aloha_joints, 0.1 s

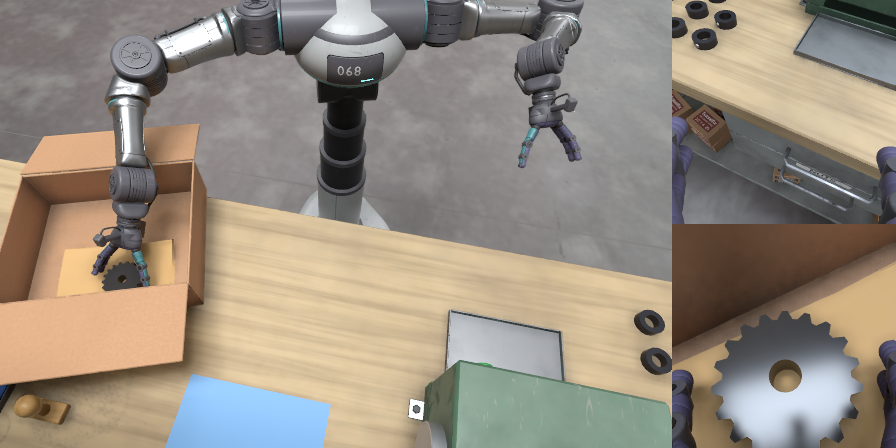R joints 97 69 61 75 61 30 -37, 454 -457 30, 68 -27 -68, -37 -93 0, 83, tips 0 -50 96, 8 49 97, -8 50 97. L joints 111 94 83 132 58 62 -40, 354 319 171, 81 7 -58, 8 -100 0, 83, tips 0 51 96, 8 -49 96, -8 -49 97. Torso joints 342. Camera 794 -112 743, -51 6 -86, 9 100 2
[1.932, 1.635, 1.451, 2.307, 1.018, 1.088, -0.690, 1.00, 0.000, 0.051, 0.096, 0.008, -0.049, 0.096, -0.008, -0.049, 0.097, 1.691, 1.197, 1.058, 1.304, 1.057, 0.531, -0.650, 1.00, 0.000, -0.050, 0.096, 0.008, 0.049, 0.097, -0.008, 0.050, 0.097, 0.342]

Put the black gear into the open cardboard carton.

[1.932, 1.635, 1.452, 2.307, 1.018, 1.088, -0.690, 1.00, 0.000, 0.051, 0.096, 0.008, -0.049, 0.096, -0.008, -0.049, 0.097, 1.776, 1.229, 1.066, 1.348, 1.106, 0.609, -0.722, 1.00, 0.000, -0.050, 0.096, 0.008, 0.049, 0.097, -0.008, 0.050, 0.097, 0.342]
